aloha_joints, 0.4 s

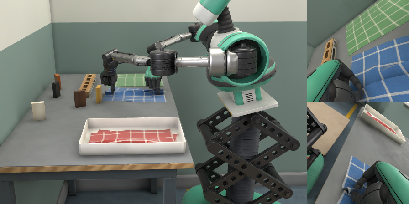R joints 75 90 -72 134 110 -56 -43, 350 -200 815, -8 0 -100, 19 98 -1, 0, tips 16 38 123, 17 52 122, 7 45 63, -10 43 56, -22 42 51. L joints 100 -10 -93 46 106 -52 -30, 571 -220 819, 0 1 -100, -18 98 0, 0, tips 14 -40 124, 16 -54 125, 6 -45 63, -10 -43 56, -22 -42 51. Torso joints 156. Base. Camera 484 1481 1352, -6 -94 -33, -100 7 0
[1.743, -0.180, -1.626, 0.798, 1.850, -0.912, -0.523, 0.00, 0.014, -0.040, 0.124, 0.016, -0.054, 0.125, 0.006, -0.045, 0.063, -0.010, -0.043, 0.056, -0.022, -0.042, 0.051, 1.305, 1.562, -1.249, 2.333, 1.922, -0.986, -0.754, 0.00, 0.016, 0.038, 0.123, 0.017, 0.052, 0.122, 0.007, 0.045, 0.063, -0.010, 0.043, 0.056, -0.022, 0.042, 0.051, 0.156, 0.000, 0.000, 0.000]

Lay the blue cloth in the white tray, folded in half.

[1.778, -0.171, -1.602, 0.817, 1.847, -0.946, -0.501, 0.00, 0.016, -0.048, 0.121, 0.017, -0.047, 0.123, 0.006, -0.045, 0.062, -0.011, -0.043, 0.056, -0.021, -0.041, 0.052, 1.344, 1.574, -1.195, 2.344, 1.975, -1.045, -0.726, 0.00, 0.017, 0.052, 0.118, 0.018, 0.042, 0.119, 0.007, 0.045, 0.063, -0.010, 0.043, 0.056, -0.021, 0.041, 0.052, 0.156, 0.000, 0.000, 0.000]
